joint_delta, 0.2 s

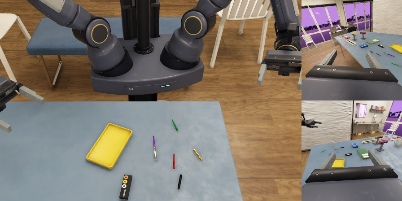R joints 56 23 11 92 59 84 46, 465 -367 219, 55 82 -17, 83 -54 13, 104. L joints 51 12 2 120 84 71 18, 445 332 214, 82 -56 -9, -56 -78 -27, 93. Torso joints 423. Camera 972 -117 750, -68 10 -72, 14 99 0

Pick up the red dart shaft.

R500500500500500500501460 L445523524494526395560460
